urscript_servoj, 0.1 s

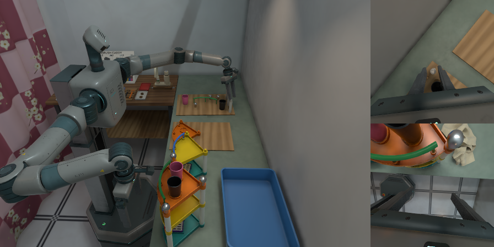R joints 83 96 -72 117 95 -99 21, 383 -579 256, 0 0 -100, 0 -100 0, 128. L joints 86 49 -93 54 102 -69 -35, 777 493 143, 24 -19 -95, -62 -79 0, 37. Torso joints 752. Base. Camera 668 -1091 1031, -12 80 -59, 99 14 -2
servoj([1.4526, 1.6716, -1.2650, 2.0343, 1.6650, -1.7329, 0.3729]) # right
rq_move(0) # right
servoj([1.5066, 0.8543, -1.6214, 0.9450, 1.7773, -1.2064, -0.6157]) # left
rq_move(181) # left
set_torso([0.752])
set_base([0.000, 0.000, 0.0000])

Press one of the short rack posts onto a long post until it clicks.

servoj([1.4908, 0.8477, -1.6202, 0.9340, 1.7771, -1.1926, -0.6231]) # left
